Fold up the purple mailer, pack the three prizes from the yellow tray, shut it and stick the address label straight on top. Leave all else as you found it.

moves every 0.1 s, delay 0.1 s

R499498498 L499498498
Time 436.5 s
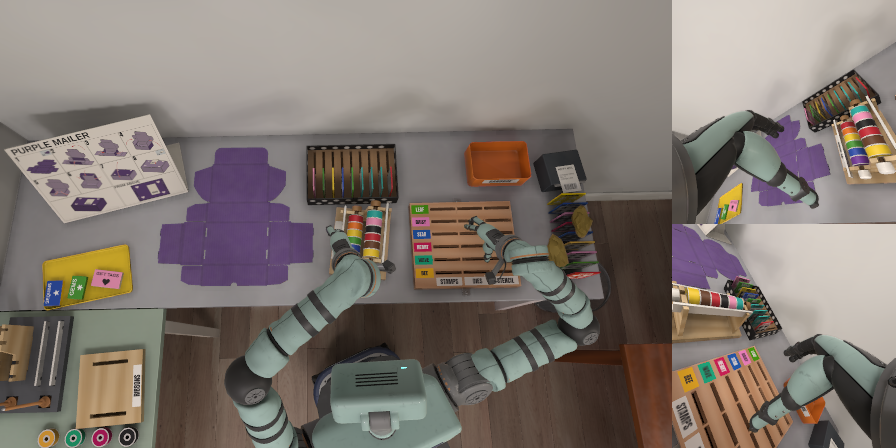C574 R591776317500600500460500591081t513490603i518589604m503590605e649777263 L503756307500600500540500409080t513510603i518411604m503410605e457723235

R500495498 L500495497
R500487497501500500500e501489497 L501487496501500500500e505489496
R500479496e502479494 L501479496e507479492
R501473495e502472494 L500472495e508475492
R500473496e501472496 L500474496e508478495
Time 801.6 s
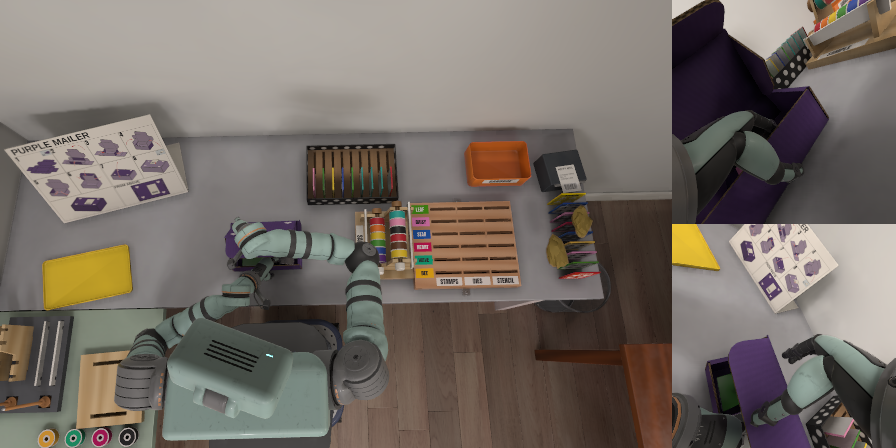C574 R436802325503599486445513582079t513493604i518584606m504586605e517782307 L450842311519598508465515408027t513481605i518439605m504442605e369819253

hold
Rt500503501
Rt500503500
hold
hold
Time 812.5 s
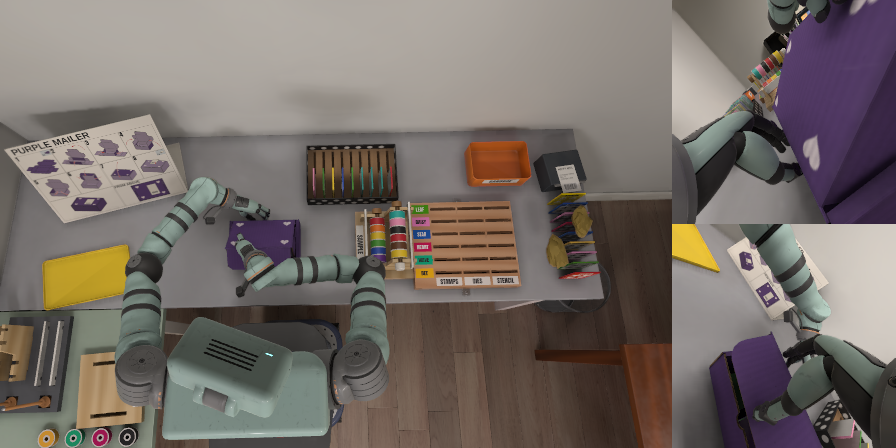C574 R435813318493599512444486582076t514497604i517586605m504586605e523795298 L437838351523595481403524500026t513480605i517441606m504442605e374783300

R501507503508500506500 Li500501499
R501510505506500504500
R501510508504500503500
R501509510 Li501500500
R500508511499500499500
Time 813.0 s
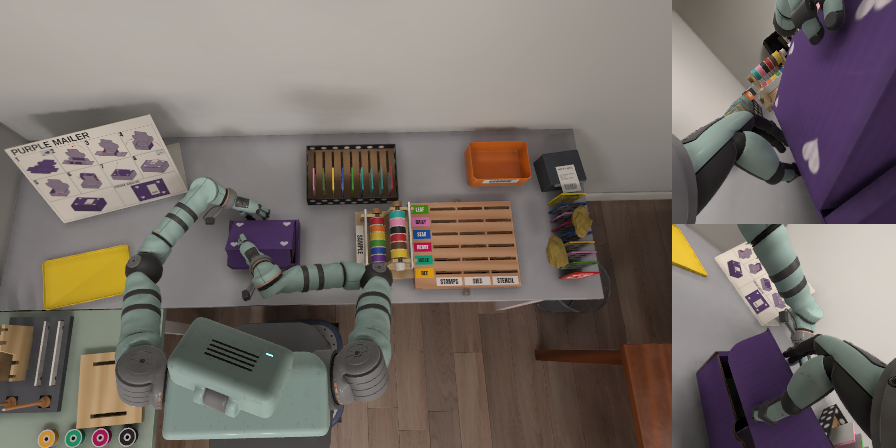C574 R436818322485596523447473580077t515496604i517586605m504586605e528797296 L437838351523595481403524500026t513480605i517442605m504442605e374783300

R500507511496500497500
R500506511496500497500
R499505509497500498500t497502500
R500503504
hold
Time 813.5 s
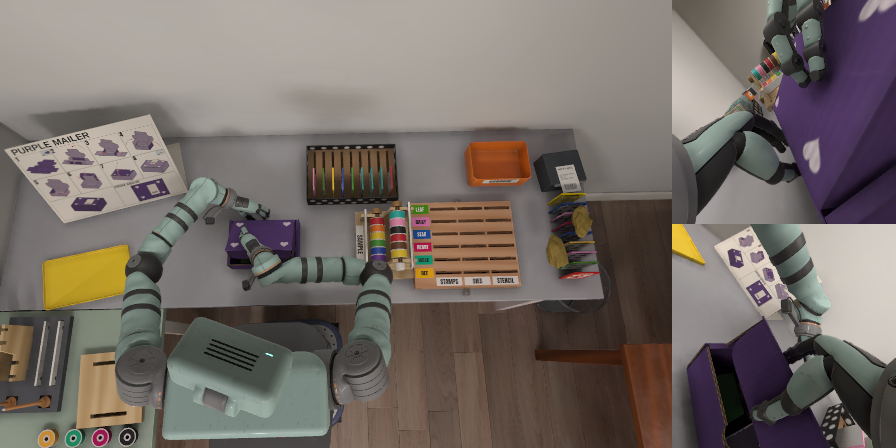C574 R435822326490598517446480582077t516496604i517586605m504586605e527795297 L437838352523595481403524500026t513480605i518442605m504442605e374783300

Rt497502500
Rt496502500 Li501499501
hold
hold
hold
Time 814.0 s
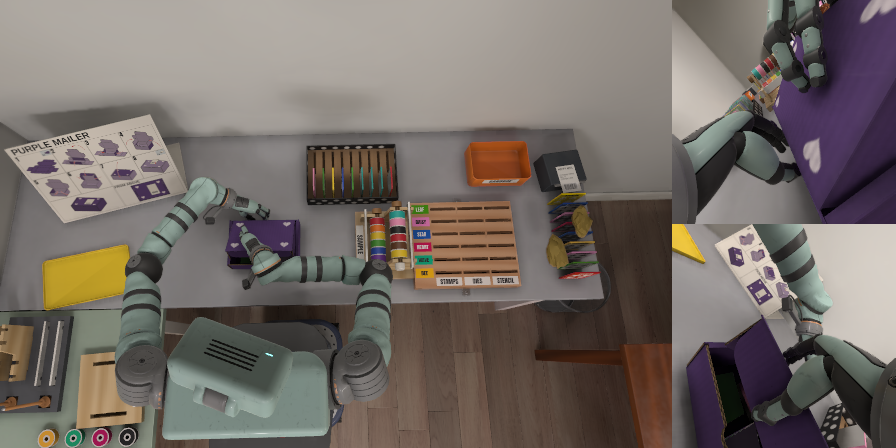C574 R435822326489598517446480582077t515497604i517586605m504586605e527795297 L437838352523595481403524500026t513480605i518441606m504442605e374783300

Rt496502500
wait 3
Li501500499
Rt496502500
hold
hold
R500505497501500501500
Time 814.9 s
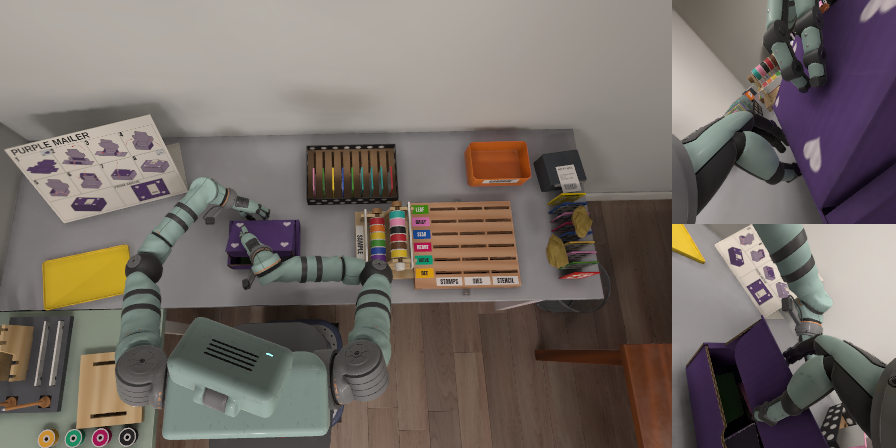C574 R435822326489598517446480582077t514497604i517586605m504586605e527795297 L437838352523595481403524500026t513480605i518441605m504442605e374783300

R499511494502500501500
R500512492504500503500
R501510491505500504500
R500506492499500499500 Li500500501
R498503494492500495500t498501500i501497501
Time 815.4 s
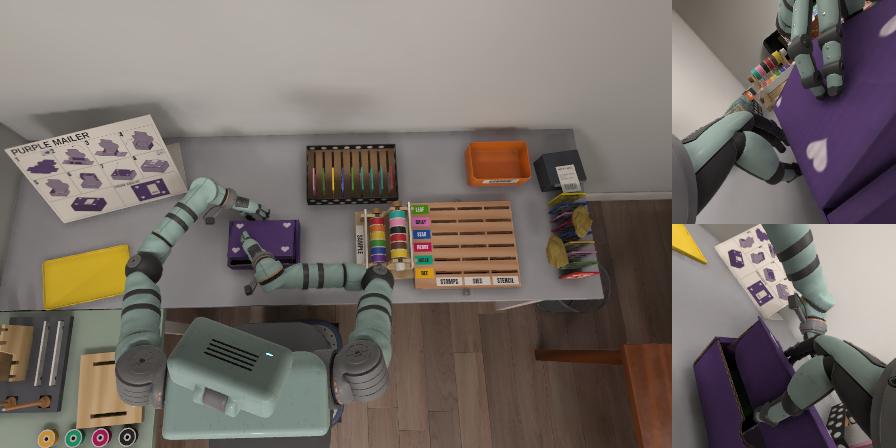C574 R435827323486597522447474581078t512497604i517589604m503586605e528800293 L437838351523595481403524500026t513480605i518442605m504442605e374783300

R497503496490500493500t499499499i501498501m500501500
R497505497490499493500 Li500499500
R498504497493499495500i502496501m501499501 Li500498500
Rt498500501m501500500
Rt499511503i500487503m501495501
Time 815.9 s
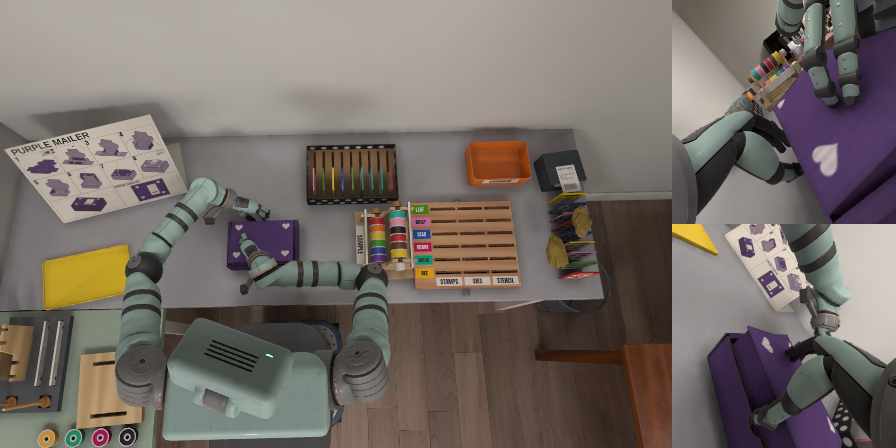C574 R435828322495599510446489583081t513494603i517590604m503590604e524799295 L437838351523595480403524500026t513480605i518442605m504442605e374783300

Rt500525502i500478504m501490501 Li500498500
Rt501534500i500474504m501487501 Li500499500
R500500498497499499500i500475504
R497502498492500496500t500530500i500473501m500483501e492493507
R495503497487500493500t500519501i500479501m500487501
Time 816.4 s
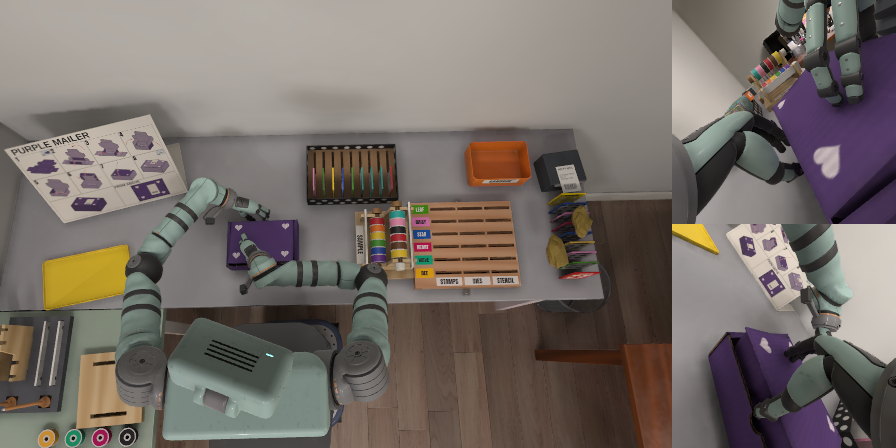C574 R434828321495600508446490583075t514501605i517587605m503589604e522798296 L437838351523595481403524500026t513480605i518442605m504442605e374783300

R496504498483498490500t499510502i500483502m501489502 Li500499500
R498506500481495488500t499506501i501485502m501490502
R500508501484492489500t498504501i501486503
R502506501488491492500t496507501 L499497501500499500500
R503500501492491495500t498491498i501506500m501502501 L496482502501496501500
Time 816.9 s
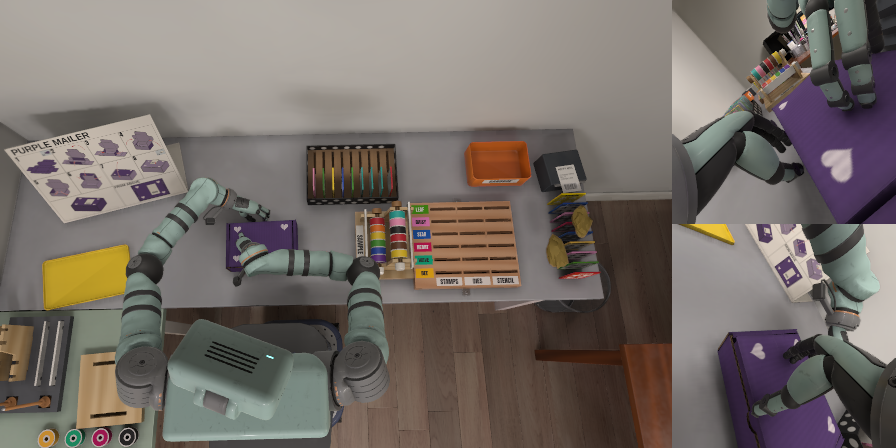C574 R434829322510599488439516578062t514504606i517576606m503581605e517793301 L437838352524595481403524499026t513480605i518441605m504442605e373783300

R504499500495490497500t499487498i501512499m501509501 L492467501502492503500
R504500500498490499500i501513498m501510501 L492469500501492503500
Ri500507498m501511500 L496484500
R501502500i500501500m500509500
R501503500498499499500
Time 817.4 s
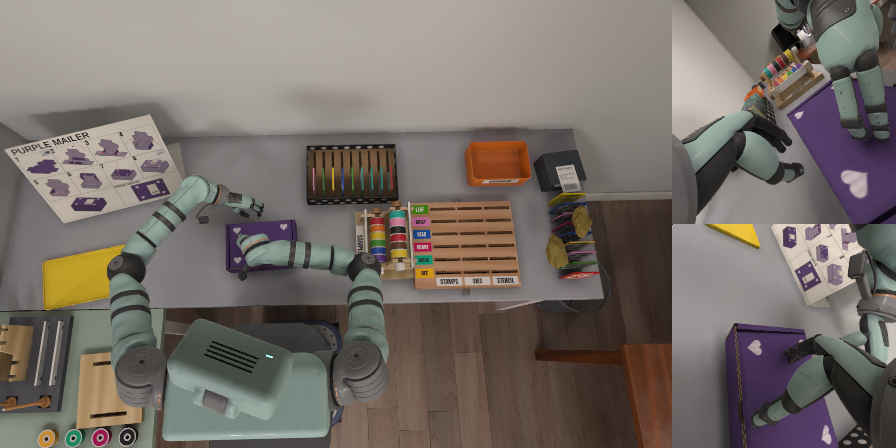C574 R435828322513598487431518570081t513492604i518589604m504588605e519791302 L434827352522596484403521490026t513480605i518441605m504442605e365778299

Rt500499500m500505500
R500499499500500500500
Rm500502500
hold
Rm500499500
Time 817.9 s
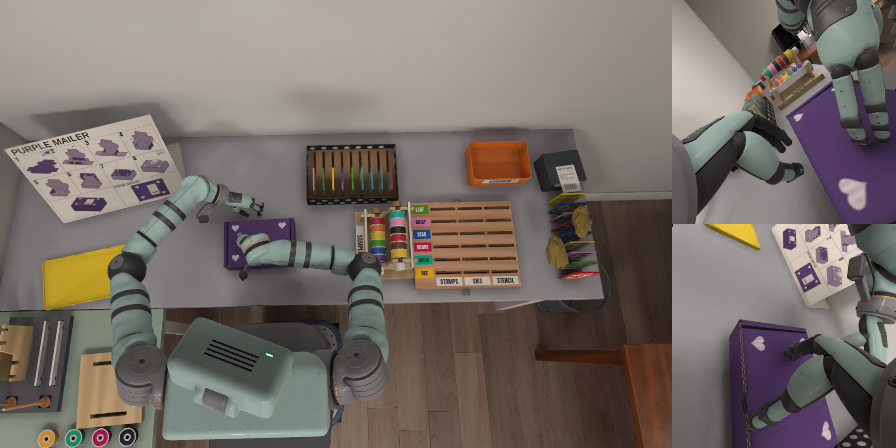C574 R435828322512598487430518569081t513490603i518588605m503592605e519791302 L434828353522596484403521491026t513480605i518441605m504442605e365778299

Rm500498500
Rm500497500
R501499498499502499500m500496500 L502502498500501500500
R501500498499504499500m500496501 L503505498500502500500
R503501499501499500500 L500494499501498501500
R505502501502489502500m500497501 L494475501502493503500
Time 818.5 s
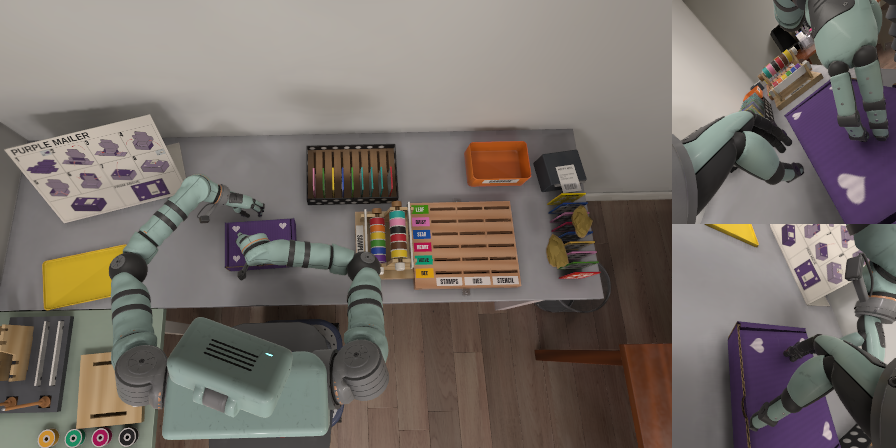C574 R435828322513598486432519571081t513490603i518588605m504590605e519791302 L434829352522596484403521492026t513480605i518441605m504442605e365778299

R506504501504486506500m500497501 L487466499502491504500
R507506500507489509500 L482467495501490504500
R505507499508493510500 L477472490501490504500
R503506498507497510500m500498501 L473477485502490503500
R502504498504499506500 L470481483501490503500
